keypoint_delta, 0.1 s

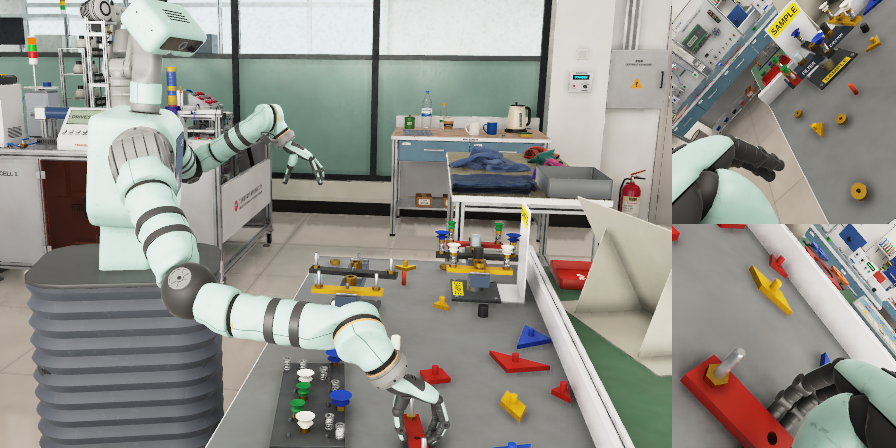R 132 568 988, 0 100 0, 100 0 4, 26, tips 13 18 105, 21 57 106, 5 57 106. L -92 343 1982, 0 100 0, -100 0 4, 81, tips 13 10 103, 18 -89 104, 3 -90 105. Base. Camera 1382, 0 23 97, 100 -1 0

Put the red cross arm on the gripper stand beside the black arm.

R500500500517500500482500499t502520494i498490497m500491496 L500500500500500500500500500 B500500500
